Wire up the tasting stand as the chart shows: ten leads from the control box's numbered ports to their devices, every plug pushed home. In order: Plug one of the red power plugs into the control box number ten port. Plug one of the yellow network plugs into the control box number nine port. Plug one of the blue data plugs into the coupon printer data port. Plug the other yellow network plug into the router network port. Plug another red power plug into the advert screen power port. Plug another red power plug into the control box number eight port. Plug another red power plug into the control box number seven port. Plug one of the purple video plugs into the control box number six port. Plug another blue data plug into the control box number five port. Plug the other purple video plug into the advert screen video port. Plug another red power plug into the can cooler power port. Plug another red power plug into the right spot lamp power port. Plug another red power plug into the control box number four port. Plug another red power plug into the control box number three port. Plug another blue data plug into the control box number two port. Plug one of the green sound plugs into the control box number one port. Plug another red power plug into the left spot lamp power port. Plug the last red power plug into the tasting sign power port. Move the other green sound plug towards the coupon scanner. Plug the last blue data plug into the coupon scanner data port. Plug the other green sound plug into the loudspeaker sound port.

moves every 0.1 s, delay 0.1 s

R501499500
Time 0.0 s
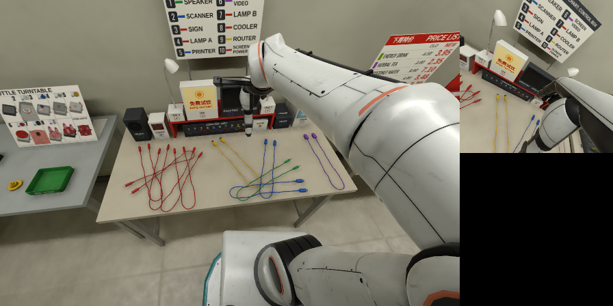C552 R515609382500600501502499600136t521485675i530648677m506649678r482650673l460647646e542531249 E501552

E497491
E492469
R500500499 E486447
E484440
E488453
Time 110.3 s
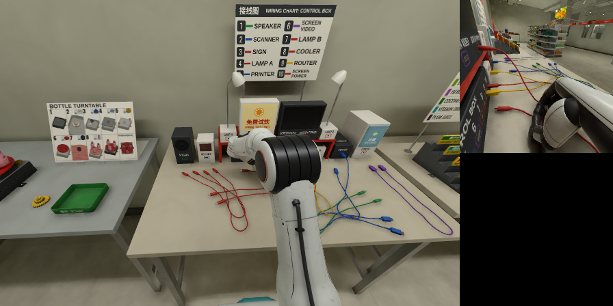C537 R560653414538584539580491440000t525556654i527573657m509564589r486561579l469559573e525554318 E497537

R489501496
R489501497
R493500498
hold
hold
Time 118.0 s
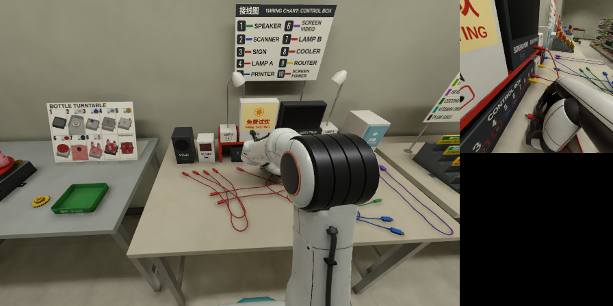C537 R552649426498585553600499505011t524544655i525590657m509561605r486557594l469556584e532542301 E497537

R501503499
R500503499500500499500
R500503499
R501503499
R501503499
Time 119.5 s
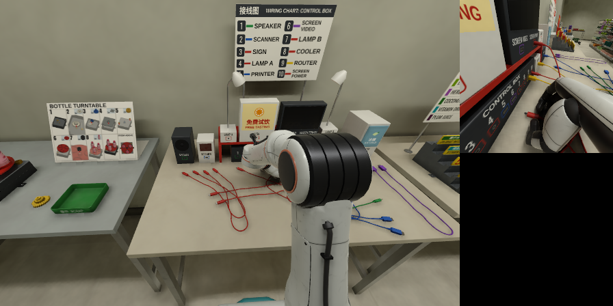C537 R553653426498585552600499505011t525544655i525590657m509561605r486557594l469556584e532544303 E497537

R501499500t499503500i500497500
Rt500505500i501495500
hold
R500500499t500503500i500495500
Rt500502500i500495500
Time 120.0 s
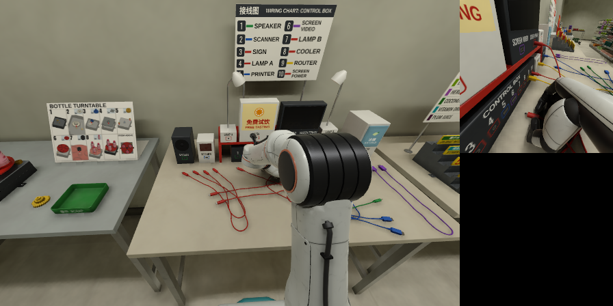C537 R553653426498585552600499505004t525548654i526586657m509561605r486557594l469556584e532544303 E497537

Ri500495500
Rt500503500i501495500
Rt500503500i501495500
Rt500499500i500499499
Rt500502499i500497498m500500499r500500498l501500499
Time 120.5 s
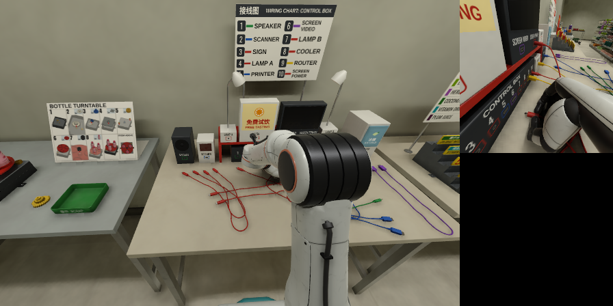C537 R553653426498585553600499505000t525551655i526580657m509561605r486557594l469556584e532544303 E497537

Rt500505497i501495496m500500496r500500496l501501496
Ri501494497m500500495r500500496
Rt500505498i501495498m500500495r500500496l501501496
Rt500503499i500497499m500500495r500500496l501501497
Rm500500496r500500496l500501497
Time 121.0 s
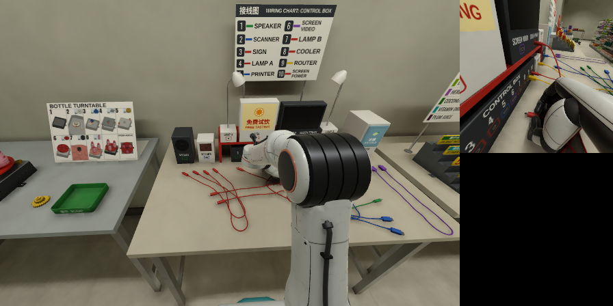C537 R553654426498585552600499505000t525551654i526578656m509562600r486557590l470557580e532544303 E497537

Rm500500496r500501496l500501497
Rm500501496r500501496l500501497
hold
Rr499502498
hold
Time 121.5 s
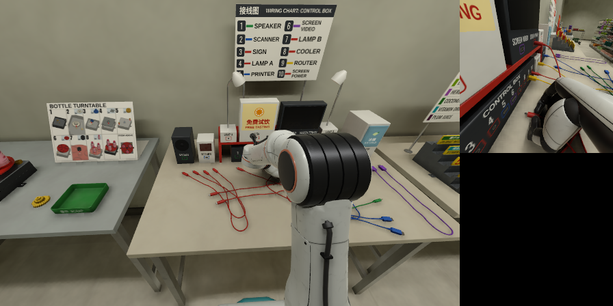C537 R553654426498585553600499505000t525551654i526579656m509563593r486559583l470558575e532544303 E497537

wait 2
R501487499502500500500
R504476497504501500500
R517470493503502496500
R531475491501503491500m500500499r500500499
R541488495499504488500
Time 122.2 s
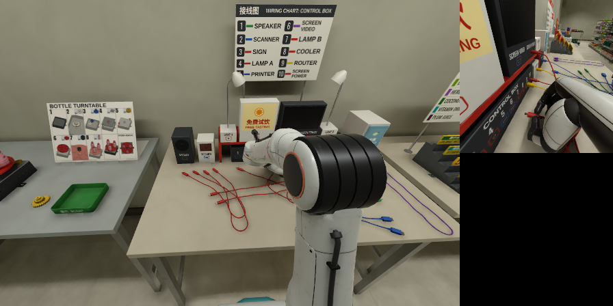C537 R556645425501583556600496504000t525551654i526579656m509563593r486560583l469559575e533541298 E497537

R544500502498505487500t501504499m500501498r500501498l500500499
R530508515498504490500t501505498i501496498m500501498l500500498
R511509524500501493500t500506498i501494497m500501498r500501498l500501498
R501506517t500507497i501493497r500501498
R500502505m500500499
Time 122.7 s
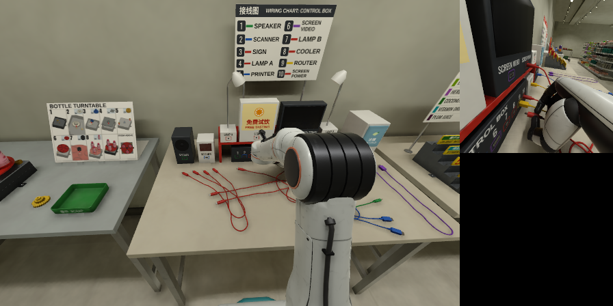C537 R573644430519583553598478499000t525551654i526579656m509564590r486560581l469559573e534545306 E497537

R500499500t501507497
Rt501505498i501495498m500500499
Rt500503499i500497499
Rm500500501r500500501l501499501
R500499502t500506498i501494497
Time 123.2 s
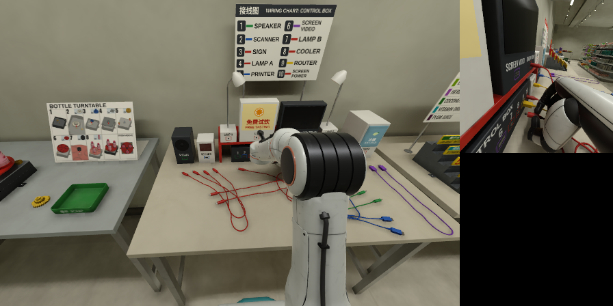C537 R573645431520582554597477499000t525551654i526578657m509564589r486561580l469560573e534546308 E497537

R499500507501501499500r499500500l501500500
R499500510i501493497
R500500507501501500500t501507497m500500499
R501499504r500501499l500500499
R500498503
